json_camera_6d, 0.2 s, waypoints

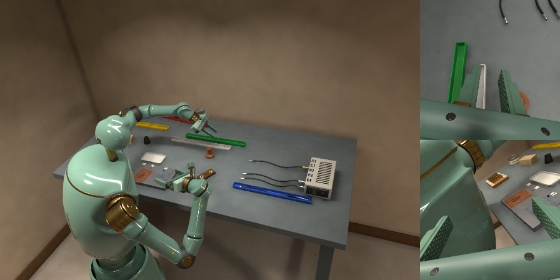R -190 164 1520, -75 -20 63, 66 -27 70, 110. L 21 -40 1871, 79 58 20, -45 77 -45, 25. Base. Camera 1196, -10 -81 -58
{"right": {"position": [-0.190, 0.164, 1.520], "rotation": [-0.032, -0.941, -0.336, 0.656, -0.273, 0.703], "gripper": 0.110}, "left": {"position": [0.021, -0.040, 1.871], "rotation": [0.412, -0.267, -0.871, -0.450, 0.772, -0.449], "gripper": 0.025}, "base": [0.000, 0.000, 0.000]}

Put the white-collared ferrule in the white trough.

{"right": {"position": [-0.190, 0.164, 1.519], "rotation": [-0.032, -0.941, -0.337, 0.656, -0.274, 0.703], "gripper": 0.110}, "left": {"position": [0.021, -0.040, 1.871], "rotation": [0.412, -0.266, -0.872, -0.450, 0.772, -0.448], "gripper": 0.025}, "base": [0.015, -0.014, 0.010]}
